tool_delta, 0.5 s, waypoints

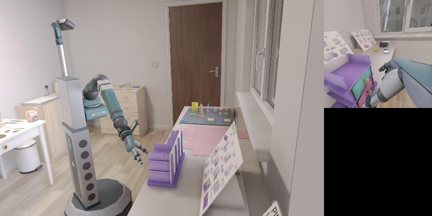R -122 552 1031, 69 70 -15, -20 -1 -98, 66, tips 15 -8 124, 16 102 125, 6 44 79. Base. Camera 669, -1 28 96, 100 5 0

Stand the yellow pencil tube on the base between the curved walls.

R503499495501496496496t500504500i500496500m500499495 B500500500
